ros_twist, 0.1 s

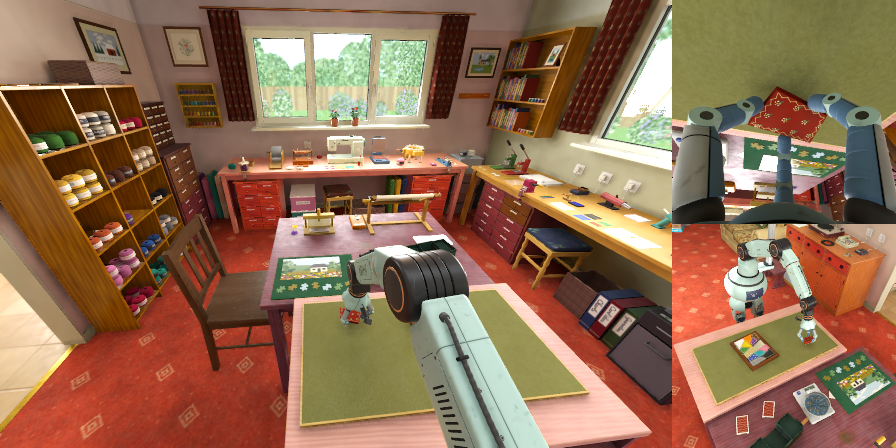R 664 76 66, 21 3 -98, 26 96 8, 56, tips 0 -34 146, 33 19 147, -30 18 146. Base. Head -6 30. Camera 59 201 794, 86 -9 -50, -10 -99 0

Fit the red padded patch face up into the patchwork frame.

twist: {linear: {x: -0.040, y: -0.081, z: 0.019}, angular: {x: 0.16, y: -0.12, z: -0.65}}
gripper: {position: 0.041}
thumb: {thumb_x: 0.000, thumb_y: 0.000, thumb_z: 0.000}
index: {index_x: 0.000, index_y: 0.000, index_z: 0.000}
middle: {middle_x: 0.000, middle_y: 0.000, middle_z: 0.000}
cmd_vel: {linear: {x: 0.000, y: 0.000}, angular: {z: 0.00}}
head: {pan: 0.00, tilt: 0.00}
